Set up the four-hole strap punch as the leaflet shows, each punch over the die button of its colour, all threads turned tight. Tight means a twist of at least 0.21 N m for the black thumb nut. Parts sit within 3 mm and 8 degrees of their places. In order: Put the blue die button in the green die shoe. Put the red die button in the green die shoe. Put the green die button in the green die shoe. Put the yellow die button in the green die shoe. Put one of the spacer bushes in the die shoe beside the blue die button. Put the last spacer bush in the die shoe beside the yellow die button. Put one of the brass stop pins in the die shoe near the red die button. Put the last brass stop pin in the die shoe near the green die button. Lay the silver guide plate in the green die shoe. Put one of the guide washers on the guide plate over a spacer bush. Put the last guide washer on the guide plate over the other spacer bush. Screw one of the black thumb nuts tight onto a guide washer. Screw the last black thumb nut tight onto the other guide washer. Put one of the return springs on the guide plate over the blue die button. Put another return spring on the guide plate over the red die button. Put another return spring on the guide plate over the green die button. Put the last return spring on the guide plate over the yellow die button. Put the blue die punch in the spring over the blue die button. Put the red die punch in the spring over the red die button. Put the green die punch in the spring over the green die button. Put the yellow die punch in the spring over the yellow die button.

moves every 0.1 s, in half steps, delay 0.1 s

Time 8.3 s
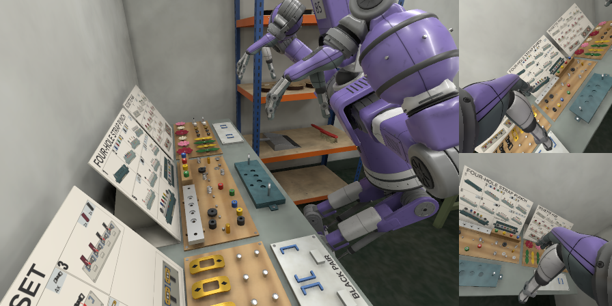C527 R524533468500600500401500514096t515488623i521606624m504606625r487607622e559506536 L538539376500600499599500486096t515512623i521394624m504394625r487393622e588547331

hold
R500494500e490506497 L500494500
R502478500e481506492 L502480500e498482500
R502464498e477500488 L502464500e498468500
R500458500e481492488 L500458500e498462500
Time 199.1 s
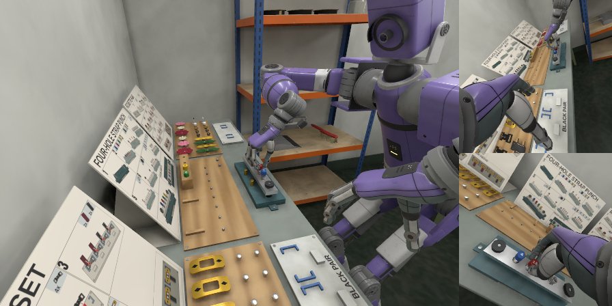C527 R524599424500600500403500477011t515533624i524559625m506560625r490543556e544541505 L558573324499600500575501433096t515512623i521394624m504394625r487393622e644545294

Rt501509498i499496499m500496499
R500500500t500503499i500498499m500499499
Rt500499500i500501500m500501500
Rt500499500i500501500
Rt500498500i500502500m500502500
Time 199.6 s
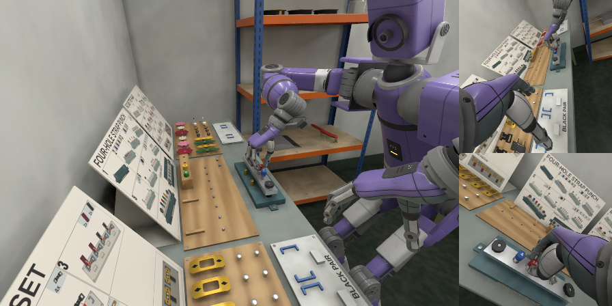C527 R524599424500600500403500477012t515532625i524559625m506560625r490543556e544541505 L558573324499600500575501433096t515512623i521394624m504394625r487393622e644545294

Rt500498500i500503500m500502500
Rt500495500i500506500m500505500r500499502
Rt500497500r500499505
Rr500497506
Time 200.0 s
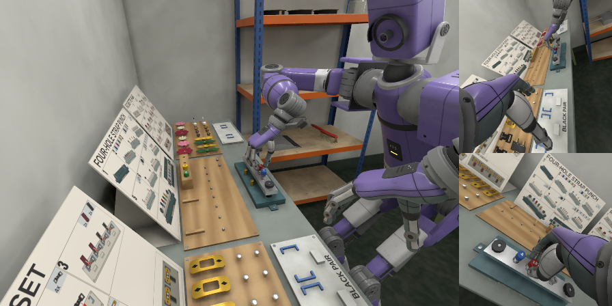C527 R524599424500600500403500477019t515529625i524563625m506563625r490543556e544541505 L558573324499600500575501433096t515512623i521394624m504394625r487393622e644545294

Rr500498506
R500498500r500499505
R500484500
R496468500t500499500i500501500m501501500r500500502
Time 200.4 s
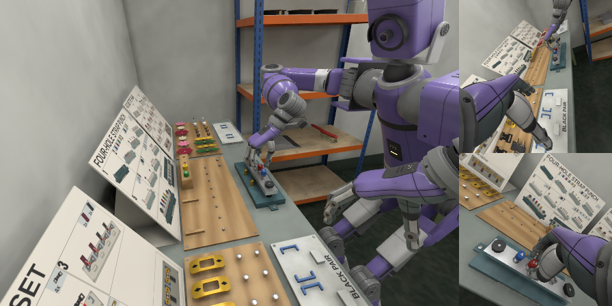C527 R524599424500600500403500477024t515527625i524566626m506566625r490540564e544541505 L558573324499600500575501433096t515512623i521394624m504394625r487393622e644545294

R474462501
R446466500
R420480500
R405494500e497492494
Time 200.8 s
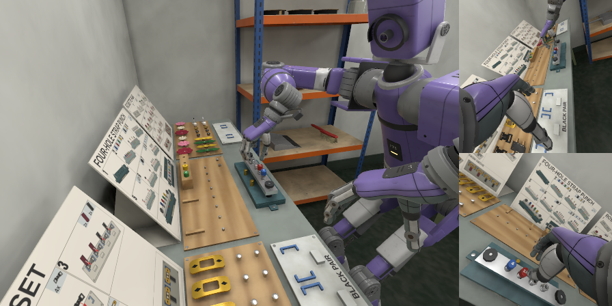C527 R518592424500600500403500477026t515526625i524567626m507567625r490540565e544537506 L558573324499600500575501433096t515512623i521394624m504394625r487393622e644545294

R397500501
R397500501
R397500501
R397502501
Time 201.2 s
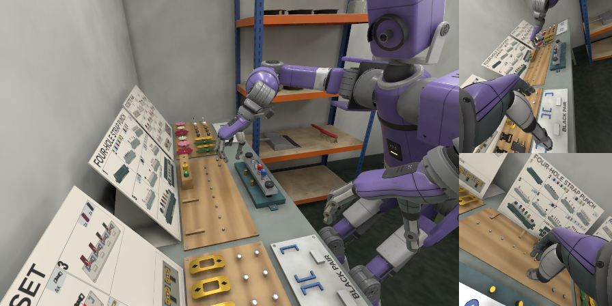C527 R497591425501600500403501477026t515526625i524567626m507567626r490540565e543537503 L558573324499600500575501433096t515512623i521394624m504394625r487393622e644545294

R399502501
R399502501
R405502500
R416502499
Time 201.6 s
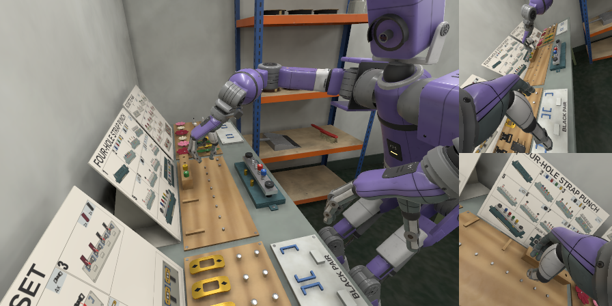C527 R475591425501600500403501477026t515526625i524567626m507567626r490540565e539538495 L558573324499600500575500433096t515512623i521394624m504394625r487393622e644545294

R436506499
R458510500
R478508500
hold
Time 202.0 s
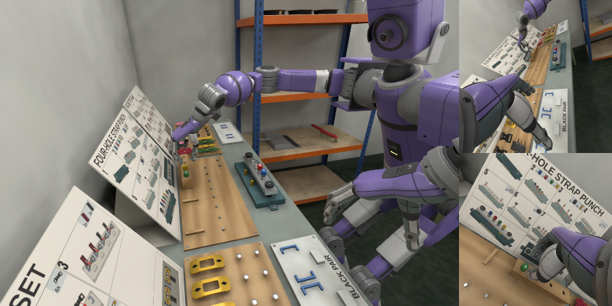C527 R461592425501600500403501477026t515526625i524567626m507567626r490540565e536540487 L558573324499600500575500433096t515512623i521394624m504394625r487393622e644545294

hold
hold
R500516500
R500532498
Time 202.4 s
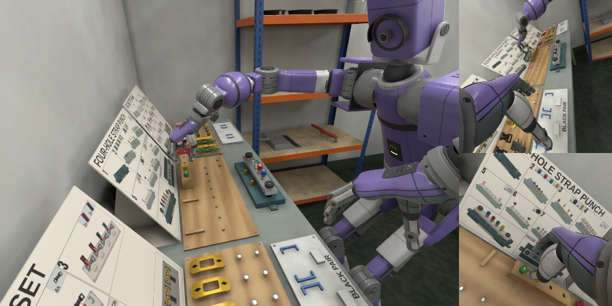C527 R460593425500600500403500477026t515526625i524567626m507567626r490540565e536540486 L558573324499600500575501433096t515512623i521394624m504394625r487393622e644545294

R500546498
R502550498500500502500t500504500i500497500m500497500
R502544498t500506500i500494500m500494500e500514500
R500528500
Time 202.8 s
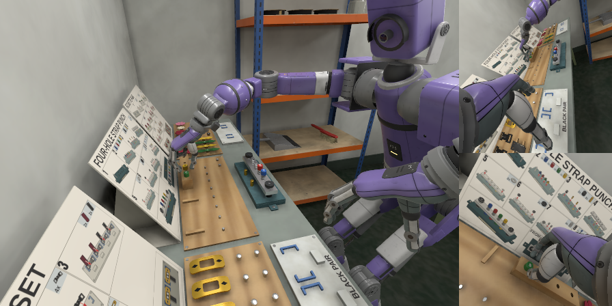C527 R460601425500600500403500477025t515527625i524567626m507567626r490540565e536544485 L558573324499600500575501433096t515512623i521394624m504394625r487393622e644545294

R498512500t500505500i500494500m500494500
R500504500t500505500i500494500m500494500
Rt501500500i500494500m500497500
Rt501505499i499498499m499498499
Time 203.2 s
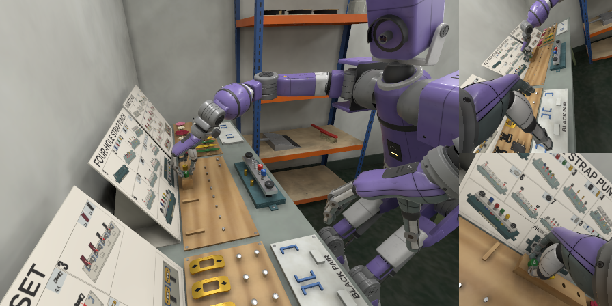C527 R460605425499600500403499477013t515532625i524560626m507560626r490540565e536545485 L558573324499600500575501433096t515512623i521394624m504394625r487393622e644545294

Rt501510497i499497498m499497498r500500498
R500498500t501514495i499496497m499496497r500500497
R500482500t501513496i499495498
R500460500t501512496i498493498m500494498r500500497
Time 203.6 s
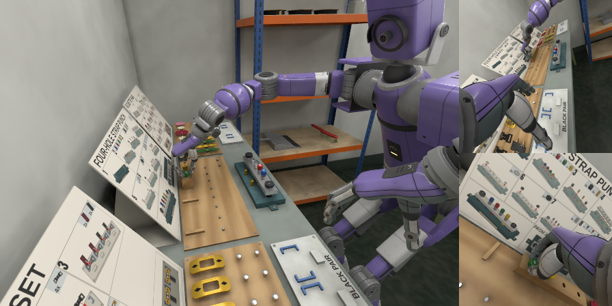C527 R460605425499600500403499477011t515533624i524560625m506559625r490540564e536545485 L558573324499600500575501433096t515512623i521394624m504394625r487393622e644545294

R506434501t501511497i498492498r500500497
R518422502
R552438507r500501497
R585464513
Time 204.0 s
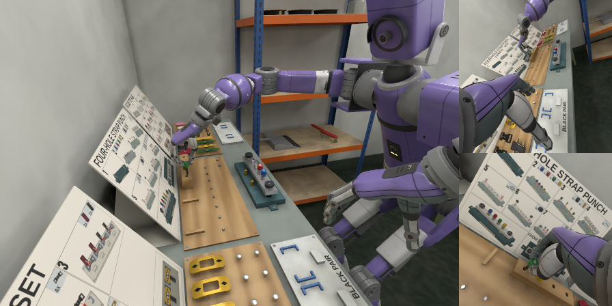C527 R462593425499600500403499477011t515533624i524560626m506559626r490540560e536540488 L558573324499600500575501433096t515512623i521394624m504394625r487393622e644545294

R601486517
R607494517r500501498
R609500516
R609502516e529490551
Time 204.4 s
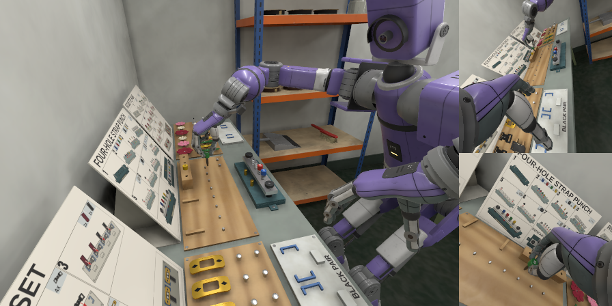C527 R482588428499600500403499477011t515533624i524560626m506559625r490541558e542536501 L558573324499600500575501433096t515512623i521394624m504394625r487393622e644546294

R609502516r500501499
R609502516
R603504515
R593502514
